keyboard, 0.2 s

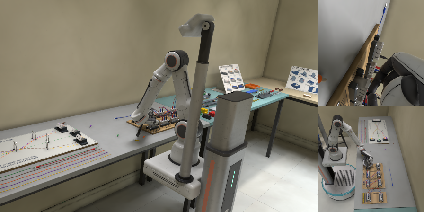R 65 727 1926, 74 36 57, -61 0 80, 0, tips 21 56 154, 26 77 157, 9 64 89, -15 61 80, -31 59 73. Base. Camera 785, 4 31 95, 99 -12 0

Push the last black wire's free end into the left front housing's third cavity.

> a1 r5 w1
